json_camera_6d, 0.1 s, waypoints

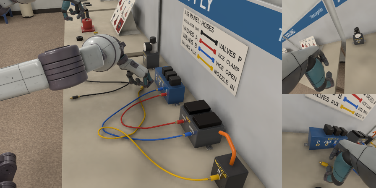R -3 -40 1215, 9 73 68, 91 22 -35, 14, tips 24 34 133, 26 82 135, 9 54 93. L -377 -421 1327, 1 83 56, -66 43 -62, 13, tips 24 -35 133, 26 -82 135, 8 -54 93. Base. Camera 678, -1 -83 -56
{"right": {"position": [-0.003, -0.040, 1.215], "rotation": [0.408, -0.647, 0.644, 0.909, 0.222, -0.353], "gripper": 0.014, "thumb": [0.024, 0.034, 0.133], "index": [0.026, 0.082, 0.135], "middle": [0.009, 0.054, 0.093]}, "left": {"position": [-0.377, -0.421, 1.327], "rotation": [0.752, 0.362, -0.551, -0.659, 0.430, -0.617], "gripper": 0.013, "thumb": [0.024, -0.035, 0.133], "index": [0.026, -0.082, 0.135], "middle": [0.008, -0.054, 0.093]}, "base": [0.000, 0.000, 0.000]}

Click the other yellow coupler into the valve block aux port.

{"right": {"position": [0.002, -0.025, 1.235], "rotation": [0.330, -0.667, 0.668, 0.941, 0.180, -0.285], "gripper": 0.015, "thumb": [0.024, 0.034, 0.133], "index": [0.026, 0.081, 0.135], "middle": [0.009, 0.054, 0.093]}, "left": {"position": [-0.376, -0.421, 1.327], "rotation": [0.752, 0.362, -0.551, -0.659, 0.430, -0.617], "gripper": 0.013, "thumb": [0.024, -0.034, 0.134], "index": [0.026, -0.082, 0.136], "middle": [0.008, -0.054, 0.093]}, "base": [0.000, 0.000, 0.001]}
